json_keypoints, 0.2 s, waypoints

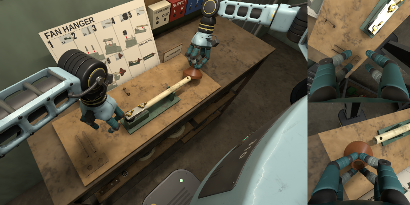R 443 -332 96, -25 37 -89, 39 88 26, 0, tips 20 -8 129, 19 7 129, -19 7 130, -19 -8 130. L 411 126 158, 0 0 -100, -81 -59 0, 30, tips 19 23 131, 19 -23 131, -19 -23 131, -19 23 131. Base. Camera 161 178 625, 39 -38 -84, -64 -76 5
{"right": {"points": [473.4, -376.3, 203.4, 438.9, -340.4, 93.8, 446.8, -322.7, 98.9], "thumb": [19.6, -7.9, 129.4], "index": [18.6, 7.1, 129.3], "middle": [-18.6, 7.1, 129.7], "ring": [-18.6, -8.5, 129.5]}, "left": {"points": [411.5, 125.9, 277.9, 391.1, 111.0, 158.0, 431.8, 140.5, 157.9], "thumb": [18.9, 23.1, 130.9], "index": [18.6, -23.4, 131.2], "middle": [-18.6, -22.8, 130.7], "ring": [-18.6, 22.8, 130.8]}, "base": [0.0, 0.0, 0.000]}

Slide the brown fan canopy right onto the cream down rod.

{"right": {"points": [473.4, -404.3, 184.8, 429.6, -336.8, 95.1, 442.5, -322.4, 102.0], "thumb": [18.5, -2.0, 126.6], "index": [18.6, -2.7, 124.4], "middle": [-18.6, -3.9, 124.3], "ring": [-18.6, 2.4, 124.5]}, "left": {"points": [411.2, 126.2, 278.0, 390.9, 111.4, 158.0, 431.5, 140.8, 158.0], "index": [18.6, -23.6, 130.7], "middle": [-18.6, -23.4, 130.4], "ring": [-18.6, 23.2, 130.9]}, "base": [-0.1, 0.1, 0.000]}
